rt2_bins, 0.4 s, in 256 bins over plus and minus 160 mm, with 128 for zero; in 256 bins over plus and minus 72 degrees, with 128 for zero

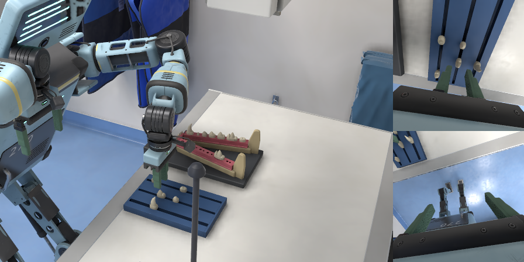R 271 -125 296, 0 0 -100, 0 -100 0, 110. L 481 92 85, 0 0 -100, 3 -100 0, 30. Base. Camera 1052 -907 1015, -35 76 -55, 90 44 3

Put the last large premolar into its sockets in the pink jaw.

0 128 128 128 128 128 128 0 128 128 102 128 128 128 186 128 128 128
